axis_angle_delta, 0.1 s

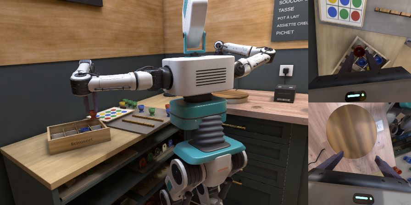R 338 -384 213, 0 0 -100, 0 100 0, 128. L 380 499 141, 0 0 -100, -64 -77 0, 45. Base. Camera -813 595 457, 90 -37 -25, -39 -92 -5

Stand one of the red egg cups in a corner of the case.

right position: 0.0 0.0 0.0
left position: 0.0 0.0 -1.3; gripper: 3.5
